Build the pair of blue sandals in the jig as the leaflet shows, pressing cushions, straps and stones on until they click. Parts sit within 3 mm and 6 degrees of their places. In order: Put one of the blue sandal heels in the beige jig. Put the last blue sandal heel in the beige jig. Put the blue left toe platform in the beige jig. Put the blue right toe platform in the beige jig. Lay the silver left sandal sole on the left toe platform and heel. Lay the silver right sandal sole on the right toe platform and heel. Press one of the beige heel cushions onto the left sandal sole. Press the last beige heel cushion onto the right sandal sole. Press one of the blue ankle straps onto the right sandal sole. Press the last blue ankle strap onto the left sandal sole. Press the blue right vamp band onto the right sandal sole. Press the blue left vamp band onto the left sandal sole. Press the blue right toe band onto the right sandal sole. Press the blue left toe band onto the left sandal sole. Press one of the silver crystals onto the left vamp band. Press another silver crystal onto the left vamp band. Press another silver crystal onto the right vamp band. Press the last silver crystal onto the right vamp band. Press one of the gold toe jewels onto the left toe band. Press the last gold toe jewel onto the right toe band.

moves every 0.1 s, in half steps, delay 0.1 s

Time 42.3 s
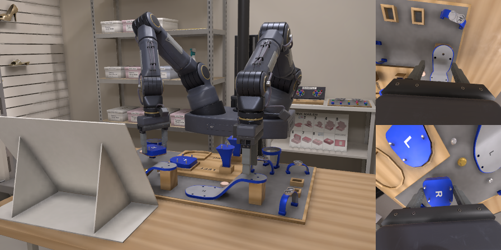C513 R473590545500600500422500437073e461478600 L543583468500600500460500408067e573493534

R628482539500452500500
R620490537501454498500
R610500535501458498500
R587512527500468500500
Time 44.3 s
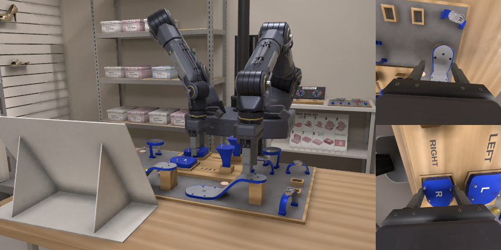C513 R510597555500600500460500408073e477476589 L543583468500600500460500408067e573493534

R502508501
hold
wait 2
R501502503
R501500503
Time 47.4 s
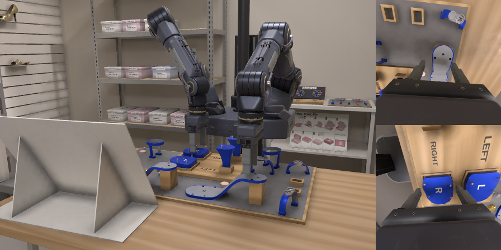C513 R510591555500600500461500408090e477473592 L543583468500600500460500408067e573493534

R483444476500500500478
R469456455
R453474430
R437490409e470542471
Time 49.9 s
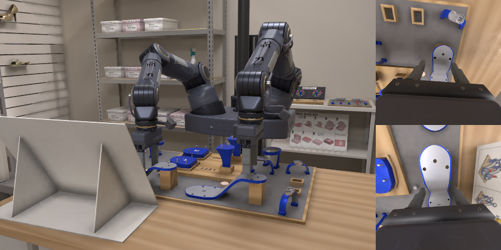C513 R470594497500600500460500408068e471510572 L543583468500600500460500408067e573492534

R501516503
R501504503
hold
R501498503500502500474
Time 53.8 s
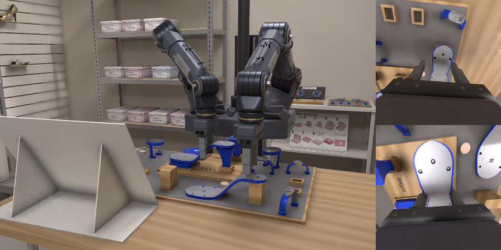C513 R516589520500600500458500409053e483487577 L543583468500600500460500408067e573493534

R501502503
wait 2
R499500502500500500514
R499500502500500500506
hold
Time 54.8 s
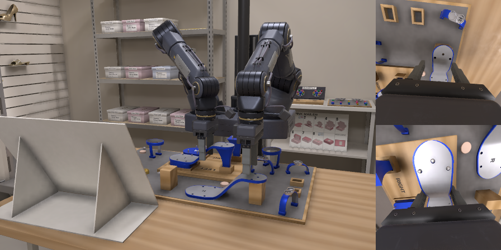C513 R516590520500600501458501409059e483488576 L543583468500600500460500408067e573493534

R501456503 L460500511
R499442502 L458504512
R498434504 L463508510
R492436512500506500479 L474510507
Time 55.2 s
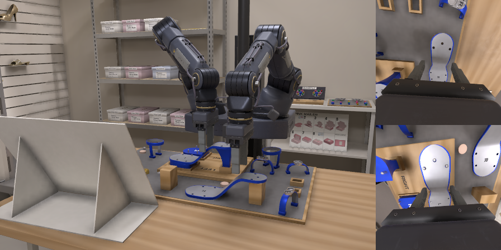C513 R516581520500600500458500409059e483484579 L535583470500600500460500408067e569495535

R475446526500514500500 L488510505
R454466546500526500500e467466546 L498506504
R434486567500538500500e459464558 L501502503
R420500580500546500500e461462567
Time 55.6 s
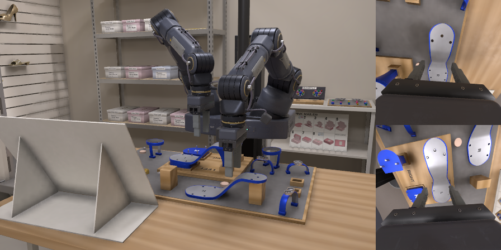C513 R511571525500600500449500414048e479476588 L532586471500600500460500408067e567497535

R411506589500550500500e464464574
R409510593502552501500e468466576
R407510594502554501500
R408510592500554500500
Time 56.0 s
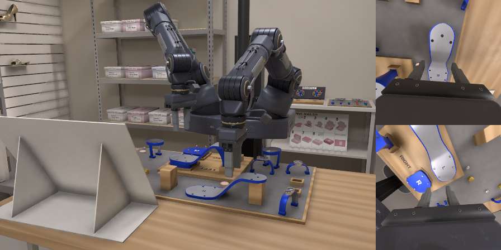C513 R492572543500600500422500438038e472468604 L532586471500600500460500408067e567497535

R409510593500552500500
R408510594500554500500
R410510591500552500500
R416518585502550501500
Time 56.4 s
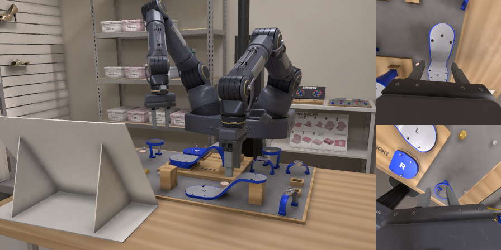C513 R473574563500600500404500473038e468462621 L532586471500600500460500408067e567497534

R424532578502544501500
R443550558500534500500
R461568541500522500500
R480570521502512501500
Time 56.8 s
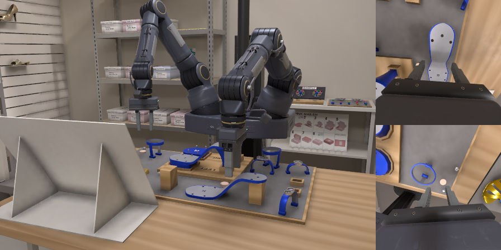C513 R456581579501600500400501506038e465462628 L532586471500600500460500408067e567497534

R494564508
R501548503 L502498501
R502530501499500502500
R502516501
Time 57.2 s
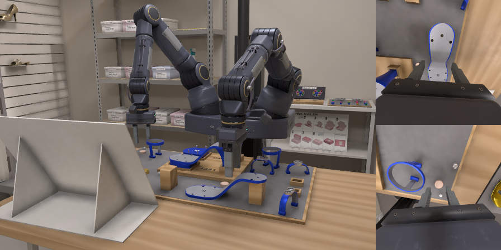C513 R454595582501600501401500511038e460468619 L532586471500600500460500408067e567497534

hold
hold
hold
L502506501
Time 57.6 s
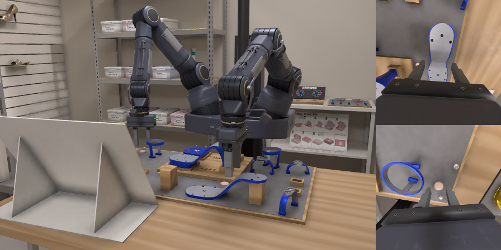C513 R454597582500600500401500511038e459469617 L532586471500600500460500408067e567497534

L500514500
L500530500
L499544502499500502500
L501550503
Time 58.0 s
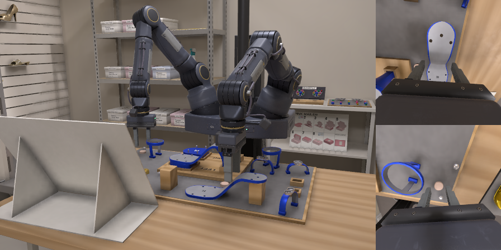C513 R454597582500600500401500511038e459469617 L531590470500600500460500408067e566499534

L502542501
L502530501
L502516501
hold
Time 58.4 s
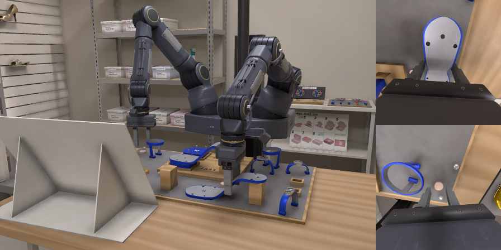C513 R454597582500600500401500511038e459469617 L531599470500600500460500408067e565504532

hold
L502498501500500500474
hold
hold
hold
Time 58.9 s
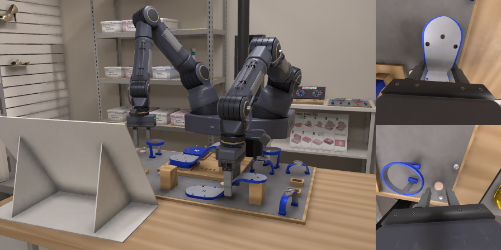C513 R454597582500600500401500511038e459469617 L531599470500600500460500408067e565505532

hold
hold
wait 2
L500490504
L501480507
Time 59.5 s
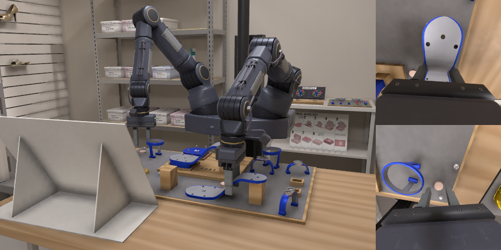C513 R454597582500600500401500511038e459469617 L531599470500600500460500408052e565504532

L501458521
L501440537
L500420556
L498408573
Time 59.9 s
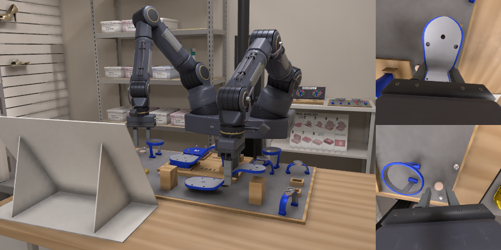C513 R454597582500600500401500511038e459469617 L531591474500600500460500408052e566496535

L498408587
L499420594
L498444600
L498466612
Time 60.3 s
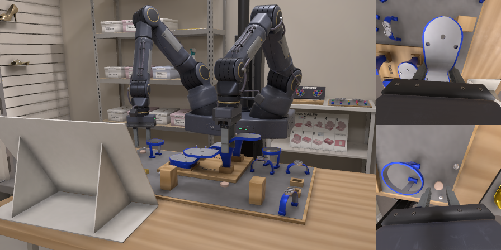C513 R454597582500600500401500511038e459469617 L531573492499600499460499408052e570476549

L497492623
L496510626
L496522629e504468549
L498526625
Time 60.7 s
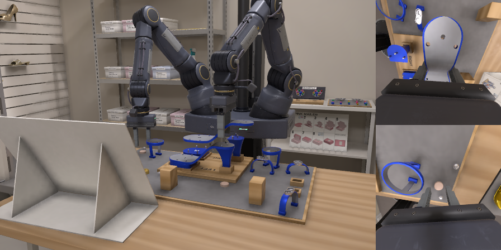C513 R454597582500600500401500511038e459469617 L530571517500600499460499408052e572464563

L497532618
L498534605
L500534579
L501530550
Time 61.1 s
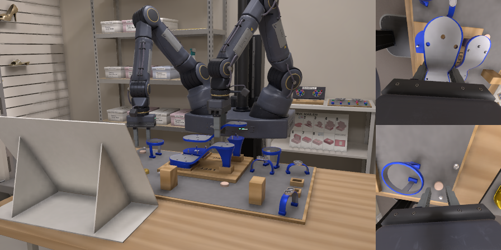C513 R454597582500600500401500511038e459469617 L529577542500600499460499408052e571459572

L501522525
L501514512
L503506504
hold
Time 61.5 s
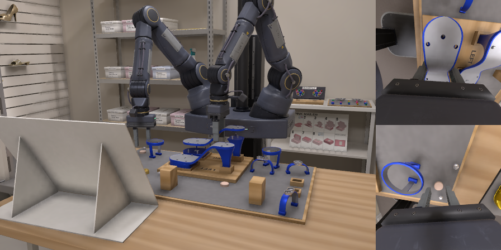C513 R454597582500600500401500511038e459469617 L529583548500600500460500408052e567460574

hold
hold
L500502500
L500508500
L501516498
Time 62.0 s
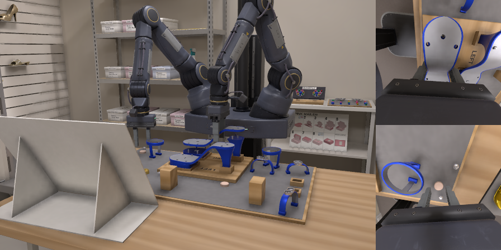C513 R454597582500600500401500511038e459469617 L529583548500600500460500408052e567460574

L501520498
L500520500
L500516500
L502512501
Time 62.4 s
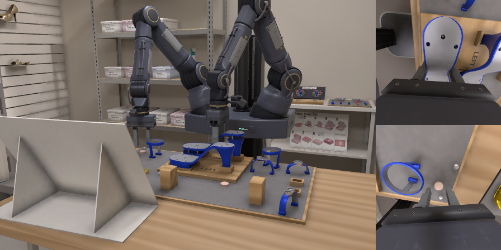C513 R454597582500600500401500511038e459469617 L528587548500600500460500408052e564463572

L504510502
L504506502
L502502501
hold
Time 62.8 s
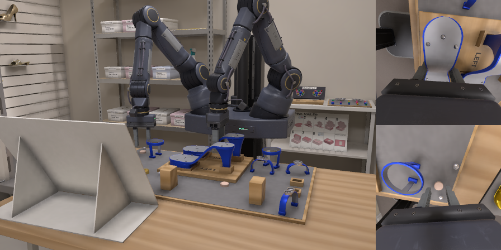C513 R454597582500600500401500511038e459469617 L529590548500600500460500408052e562464571

hold
hold
L502498501500500500514
L502500501500500500506
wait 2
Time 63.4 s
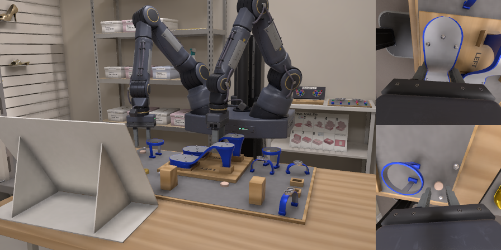C513 R454597582500600500401500511038e459469617 L528590548500600500460500408059e562464571

hold
hold
L504494502
L504488502
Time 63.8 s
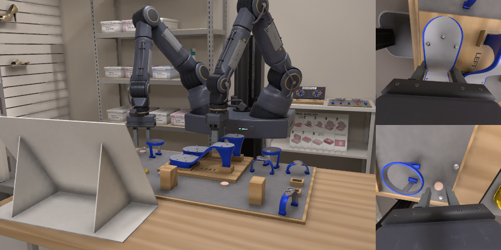C513 R454597582500600500401500511038e459469617 L528590548500600500460500408058e562464571

L502474501
L502460501
L502444501
L502434501
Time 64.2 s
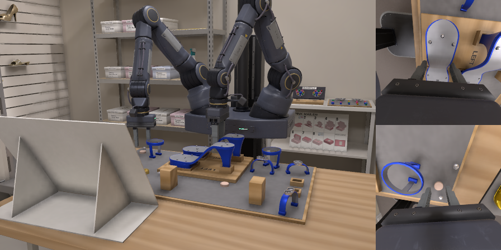C513 R454597582500600500401500511038e459469617 L529584548500600500460500408058e565462573

L501432494500504500479
L502438483500512500500
L503456463500526500500
L503474441500544500500
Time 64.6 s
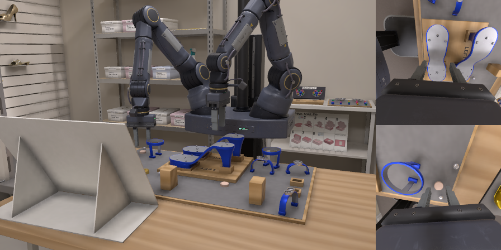C513 R454597582500600500401500511038e459469617 L528570545500600500454500411058e574456577

L503492425500556500500
L504504414500564500500
L503510407500570500500
L502510404500572500500
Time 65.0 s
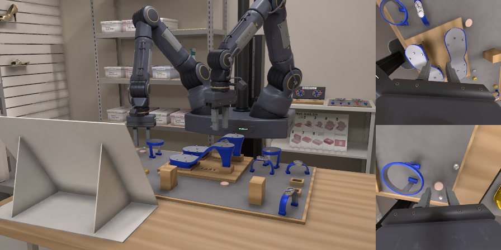C513 R454597582500600500401500511038e459469617 L529569528500600500421500439037e577459567

L503514407500572500500
L503518407497572501500
L504534410497568501500
L503552420499560502500
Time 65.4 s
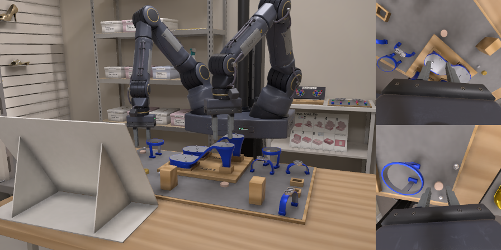C513 R454597582500600500401500511038e459469617 L528573508500600500401500487037e577468553

L504572432500552500500
L503582447500540500500e491572444
L502580465497528501500e492564455
L502566479497518501500
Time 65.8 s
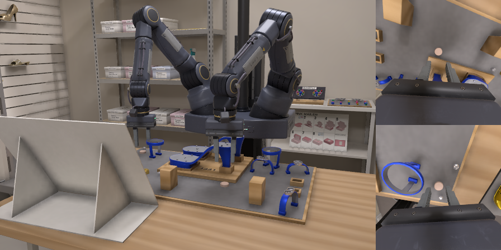C513 R454597582500600500401500511038e459469617 L529589494500600501402500522037e575482540

L500542491499510502500
L499526497
L500510500
L502502501
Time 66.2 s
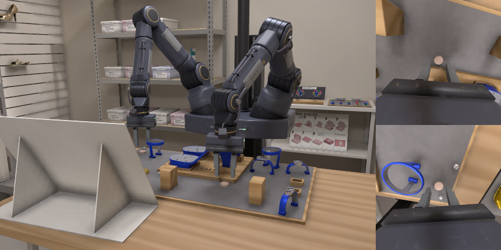C513 R454597582500600500401500511038e460469618 L529597492499600500404499528037e574490535

hold
hold
L502506501
L502512501
L500522500499500497500
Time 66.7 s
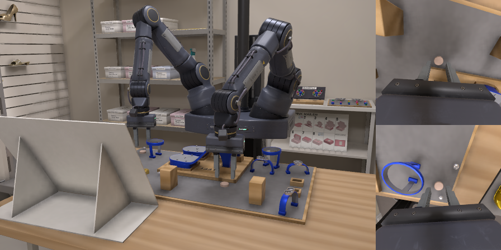C513 R454597582500600500401500511038e459469618 L529599492500600500404500528037e574491535

L500526500
L500520500
L503512499
hold
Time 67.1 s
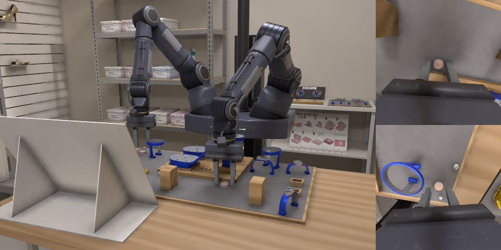C513 R454597582500600500401500511038e459469618 L528603492501600500404501528037e572494534

hold
L501498503499502502481
hold
L502498501500500500500
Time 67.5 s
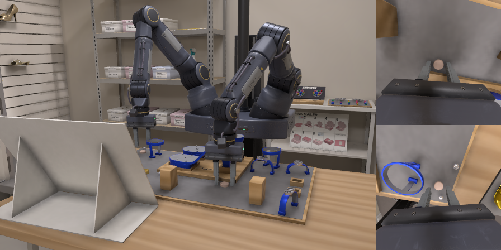C513 R454597582500600500401500511038e460469618 L528604492500600500404500529037e572494533

hold
hold
hold
hold
L502498501500500500490
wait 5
L501492503
L503480504
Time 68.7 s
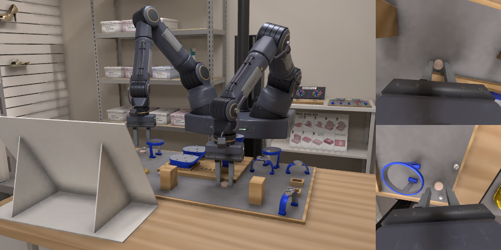C513 R454597582500600500401500511038e459469618 L528604492501600500404501529026e572494533

L503458511
L504436518500502500500
L507414526500506500500
L509400534500506500500
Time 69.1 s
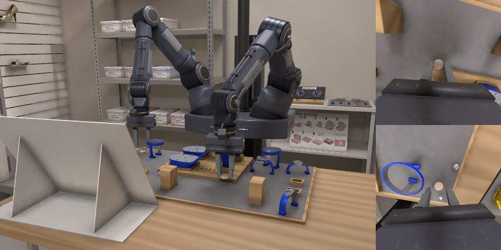C513 R454597582500600500401500511038e460469618 L529596494500600499404501529026e574488536

L512396547500508500500
L511408557503510499500
L512432560503510499500
L513458558500510500500
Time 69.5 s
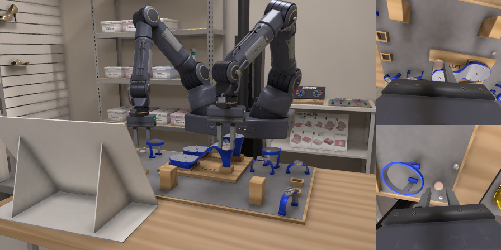C513 R454597582500600500401500511038e459469618 L531575503500600499406500535026e581473545

L512484547500508500500
L509502530
L505510516
L502510505
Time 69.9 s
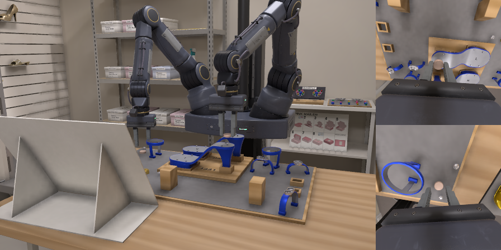C513 R454597582500600500401500511038e459469617 L533570512500600500408500540026e585467551

L502506501500502500500
L502502501
hold
hold
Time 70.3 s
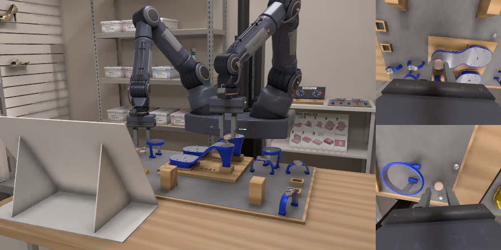C513 R454597582500600500401500511038e459469617 L533572513500600500409501540026e585468551

L502502501
L500508500
L500514500
L500518500500498500500
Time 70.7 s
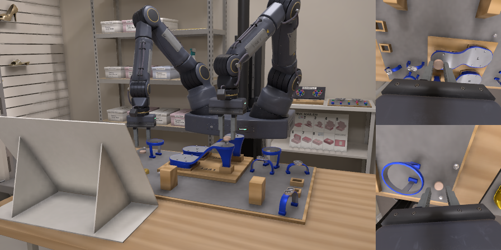C513 R454597582500600500401500511038e459469617 L533573513500600500409500541026e584468550

L502518501
L502514501
L502510501
L502508501
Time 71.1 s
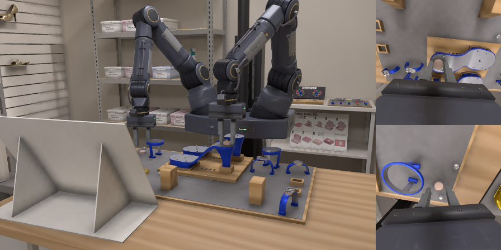C513 R454597582500600500401500511038e459469617 L533577513501600500408501540026e583470549

L502506501
L502506501
hold
hold
L502502501
L502500501
L501498503
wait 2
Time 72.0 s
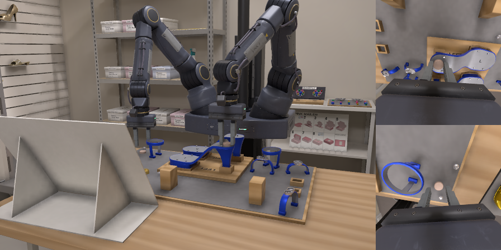C513 R454597582500600500401500511038e459469617 L532577513501600500408501540026e582470549

L502498501500500500515
L502498501500500500508
hold
hold
hold
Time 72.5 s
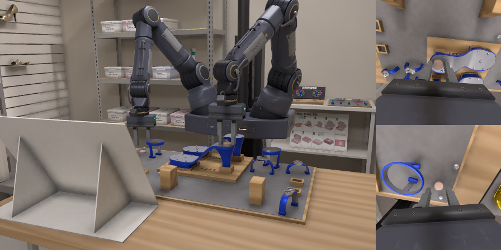C513 R454597582500600500401500511038e459469617 L532577513501600500408501540037e582470549

hold
hold
L502492501
L504484502
L509474505500502500500
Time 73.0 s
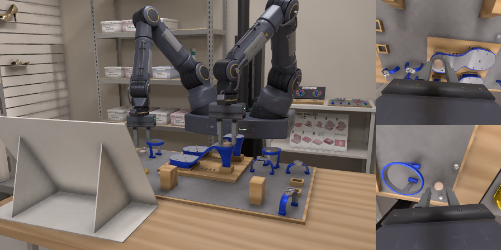C513 R454597582500600500401500511038e459469617 L533576512501600500408501540034e583470549

L521470507500504500540
L544474511500508500540
L569484515500510500540
L595500520502514501540
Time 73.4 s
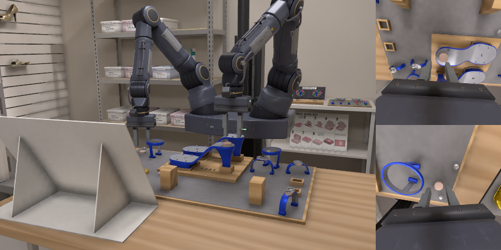C513 R454597582500600500401500511038e459469617 L539571514501600500410501544034e588466552

L611514524502518501537
L620520526500520500500
L617522527500520500500
L619522528500520500500
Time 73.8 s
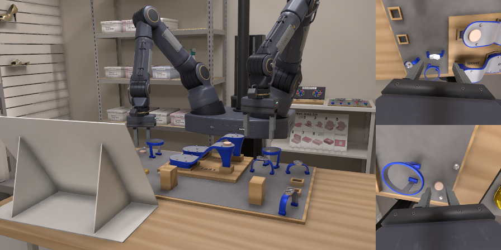C513 R454597582500600500401500511038e459469617 L562574519500600500416500555074e602461556

L619522528500520500500
L619522528500520500500
L608522527500518500500
L593522521500514500500
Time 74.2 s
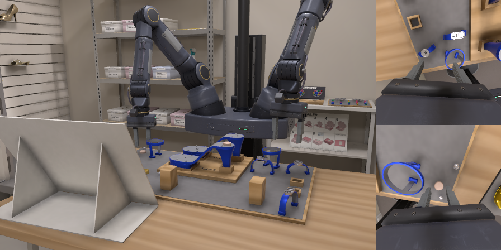C513 R454597582500600500401500511038e459469617 L587579524499600500426500567074e616459562

L569520515500510500500
L542516510501508498500
L520510506
L507504504
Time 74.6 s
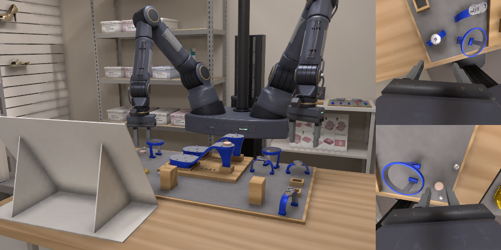C513 R454597582500600500401500511038e459469617 L600583527500600500431499572074e622459564

hold
hold
hold
R499506502
R499514502
